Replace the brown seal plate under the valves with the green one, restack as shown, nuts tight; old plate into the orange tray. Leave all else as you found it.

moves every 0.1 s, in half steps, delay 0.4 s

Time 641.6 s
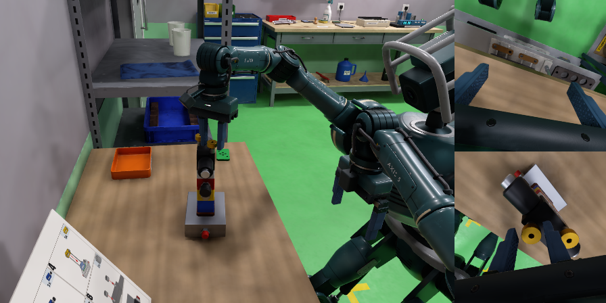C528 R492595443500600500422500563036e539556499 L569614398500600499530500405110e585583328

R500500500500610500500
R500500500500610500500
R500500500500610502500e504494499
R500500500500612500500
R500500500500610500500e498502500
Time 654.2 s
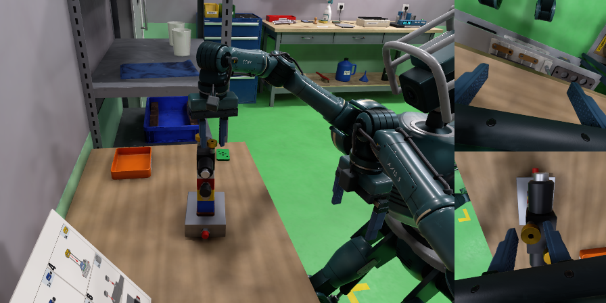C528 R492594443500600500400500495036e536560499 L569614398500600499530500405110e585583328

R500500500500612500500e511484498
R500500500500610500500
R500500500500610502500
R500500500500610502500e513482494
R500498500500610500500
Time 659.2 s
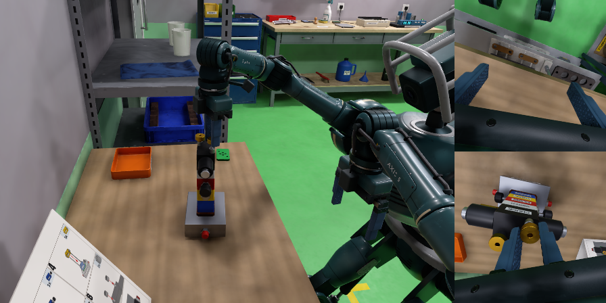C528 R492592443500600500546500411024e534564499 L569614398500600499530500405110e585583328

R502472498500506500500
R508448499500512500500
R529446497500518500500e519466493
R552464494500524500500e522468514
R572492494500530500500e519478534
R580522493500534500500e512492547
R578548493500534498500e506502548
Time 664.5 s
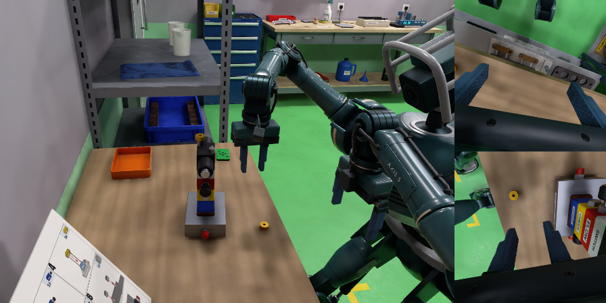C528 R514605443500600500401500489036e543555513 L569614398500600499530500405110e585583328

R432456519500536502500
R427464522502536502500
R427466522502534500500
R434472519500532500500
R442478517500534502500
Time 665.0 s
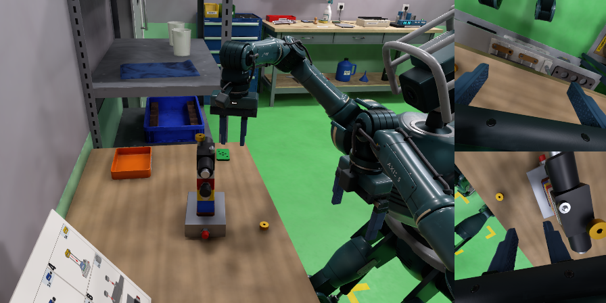C528 R499590448500600499403500522036e544552506 L569614398500600499530499405110e585583328

R466488511502558502500
R487494504502584502500
R498500502502598502500
R500500500500600500500e509488493
R500500498500600500500
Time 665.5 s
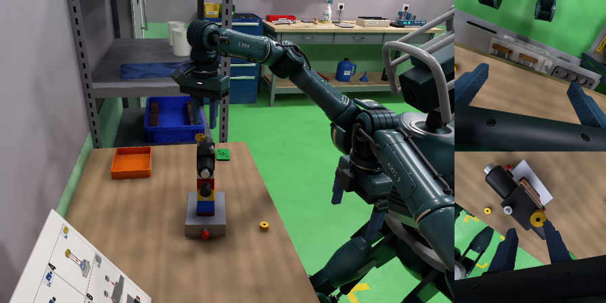C528 R484584452500600499414500551036e540554495 L569614398500600499530499405110e585583328

R500498500500596502500
R500500500500560502500
R500500500500522500500
R500500500
R500502500500500500500
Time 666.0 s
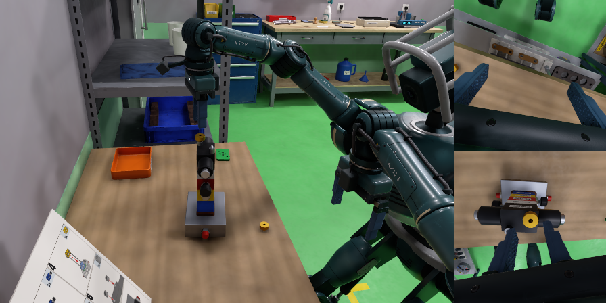C528 R484583452500600500486500599036e542552493 L569614398500600499530500405110e585583328

hold
hold
R502506500500508500500
R502514500500516500500
R500524502500524500500
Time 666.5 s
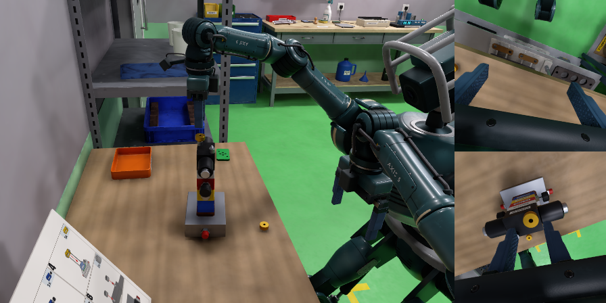C528 R484584453500600500504500600036e542551493 L569614398500600499530500405110e585583328

R500528502500526500500e493510517
R502530502500522500500
R500530500498514500500
R500528500
R500526500500502500500
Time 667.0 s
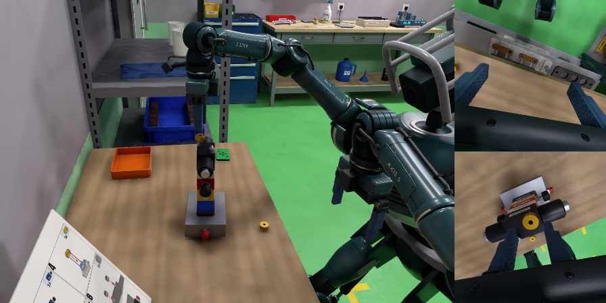C528 R484588453500600500520500598036e542552496 L569614398500600500530500405110e585583328

R502516500
hold
hold
R500500500500500500464
hold
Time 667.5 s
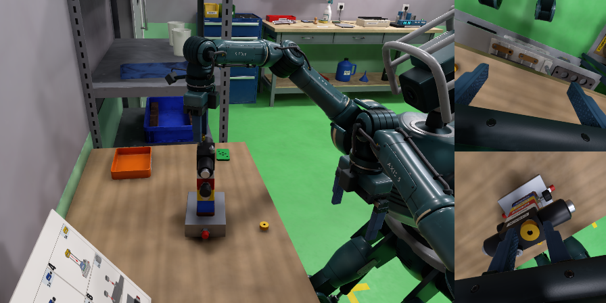C528 R484595453500600500526500596036e541554500 L569614398500600499530500405110e585583328

hold
hold
hold
hold
hold
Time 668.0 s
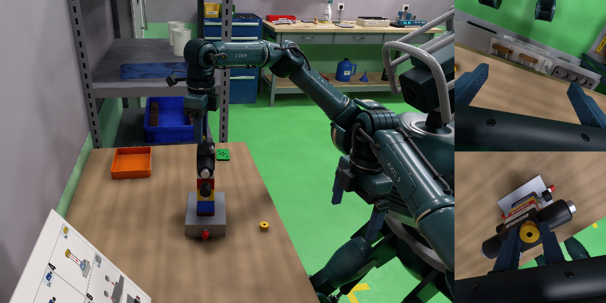C528 R484595453500600500526500596025e541554500 L569614398500600500530500405110e585583328

hold
R500500500500456498500
R500500500500414498500
R500500500500396500500
R500500500500394500500
R500500500500394500500e493508503
R500500498500394500500
R500500498500396500500
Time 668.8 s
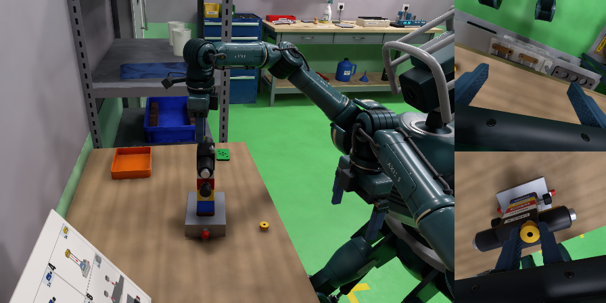C528 R484595453500600500478500597024e540556501 L569614398500600499530500405110e585583328

R500500498500394500500
R501500496500396500500
R501500496500396500500
R503500496500396498500e496506499
R503500496500396498500
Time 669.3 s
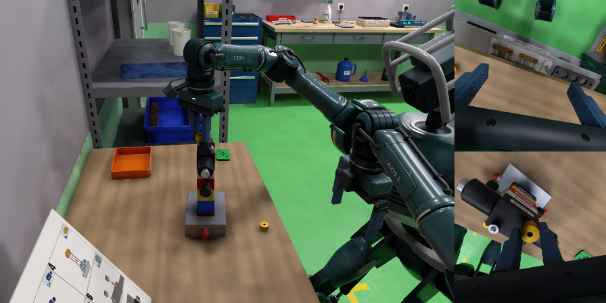C528 R484595453500600500411500545024e538559502 L569614398500600499530499405110e585583328

R503500496500396498500
R503498496500394498500
R505498497500394498500
R505498497500396498500
R505498497500394498500e496504497
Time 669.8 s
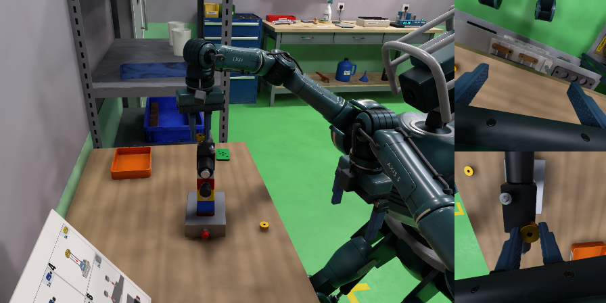C528 R483595453499600500412500453024e536562503 L569614398500600499530499405110e585583328

R505498497500396498500
R505498497500394498500
R504498499500400498500
R504498499502438498500
hold
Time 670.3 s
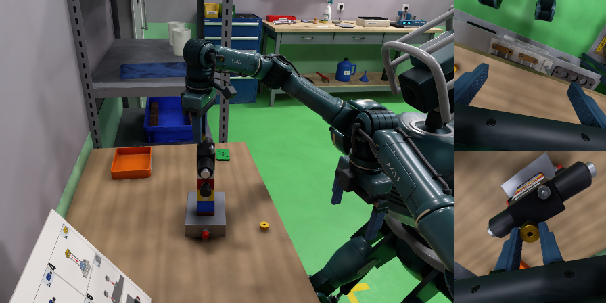C528 R483595453499600500488500401024e535564503 L569614398500600499530499405110e585583328

hold
hold
R504500499500504498514
R504500499500514498512
R502500500502550500500
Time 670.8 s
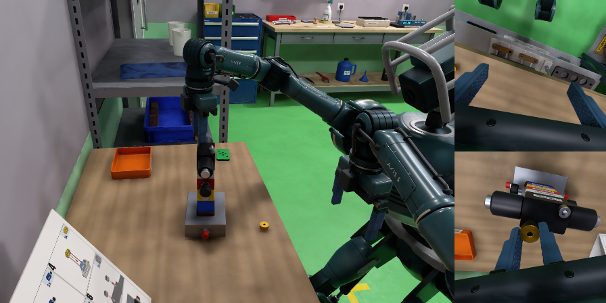C528 R483595453499600499544500410024e534566503 L569614398500600499530500405110e585583328

R500500502502586500500e506488499
R500500500500606500500
R500498500500608500500
R500500500500608500500
R500500500500608500500e508488499
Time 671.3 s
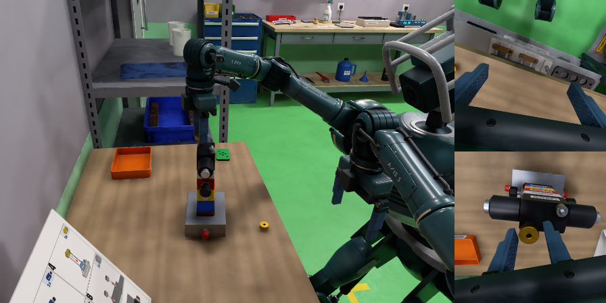C528 R484595453500600500520500402036e534564503 L569614398500600499530500405110e585583328

R502500500500608500500
R500500500500608502500
R500500500500606502500
R500500500500608500500
R500500500500610500500e509486495
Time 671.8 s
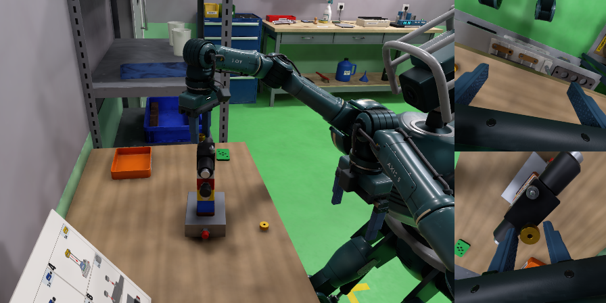C528 R484595453500600500422500437036e536562502 L569614398500600499530500405110e585583328

R500500500500608500500
R500500500500606500500
R500500502500608500500
R500500502500608502500e511484496
R500500500500608502500
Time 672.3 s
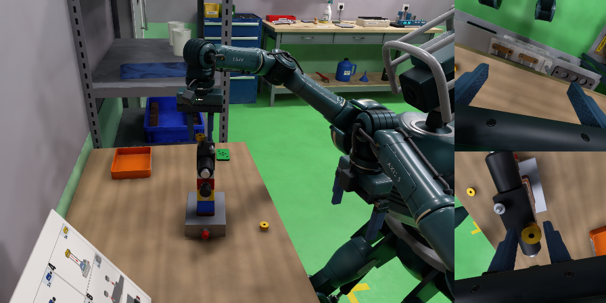C528 R484595453500600500402500521036e537559502 L569614398500600499530500405110e585583328

R500500498500608500500
R500500500500606500500
R500500502500608500500
R500500500500608500500
R500500500500608500500
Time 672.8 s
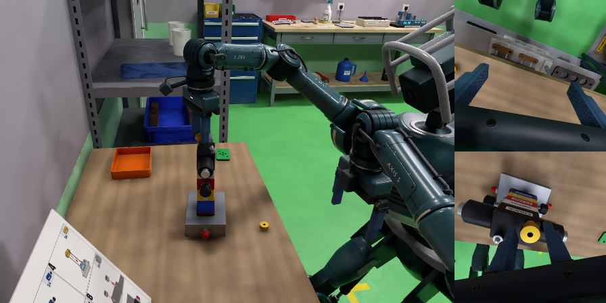C528 R484595453500600500464500593036e540556500 L570614398500600499530500405110e585583328

R500500500500608500500e502496498
R500500500500610500500e496504501
R500500500502608500500
R500500500502608500500e498500500
R500498500500608500500
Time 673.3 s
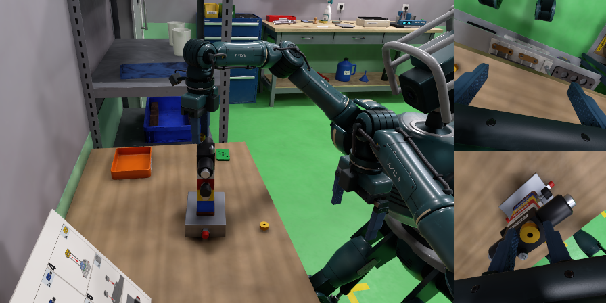C528 R484595453500600499559501581036e541554500 L569614398500600499530500405110e585583328

R500502500500608500500
R500500500500600500464
R502498500500558500500
R500498500500510500500
R502500500500454500500
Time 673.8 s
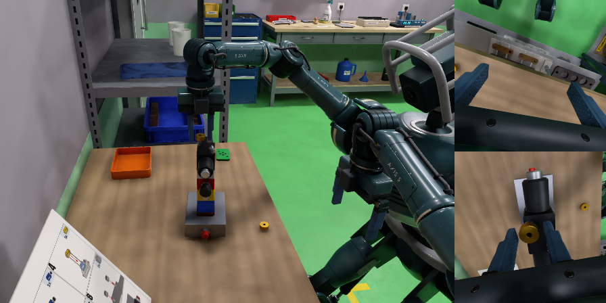C528 R484595453500600500599500484036e541553499 L569614398500600499530499405110e585583328

R502500498500412500500
R502500498500390500500
R502500498500386498500
R502500498500388498500
R502500498500386498500
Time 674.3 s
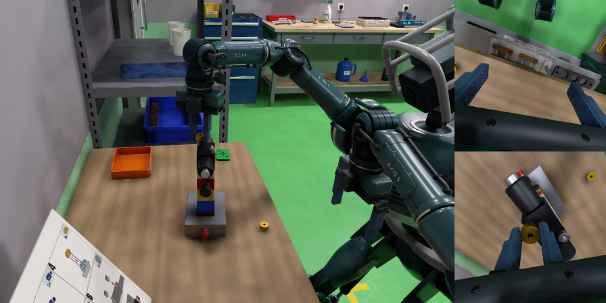C528 R484595453500600500598500480025e541554499 L569614398500600500530500405110e585583328

R502500498500386498500
R502500498500386498500e495510503
R502500498500388498500
R502500498500386498500
R502500498500386498500
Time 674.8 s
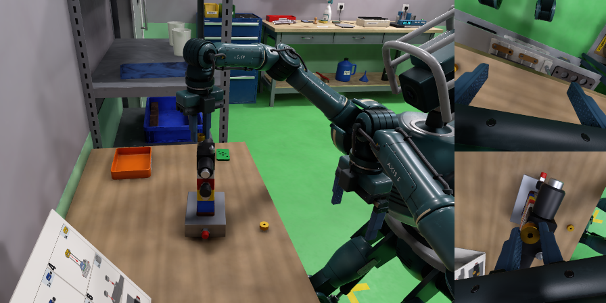C528 R484595453499600500561500580025e538558501 L569614398500600499530500405110e585583328

R502500498500388498500
R502500498500388498500
R502500498500388500500
R502500498500386500500e498506502
R502500498500386500500
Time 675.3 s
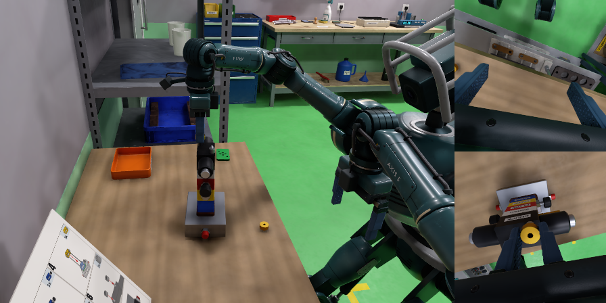C528 R484595453500600500473500596025e536561502 L569614398500600499530500405110e585583328

R502500498500386500500
R502500498500388500500
R502500498500388500500
R502500498500388500500
R502500498500388500500
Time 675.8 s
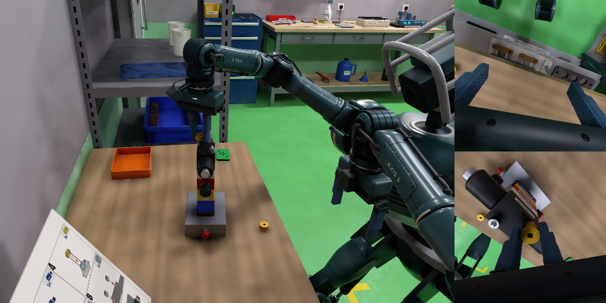C528 R484595453500600500401500517025e535563503 L569614398500600499530499405110e585583328

R502498498500388500500e498504500
R502498498500386500500
R502500498500386500500
R502500498502388500500
R502500498502388500500
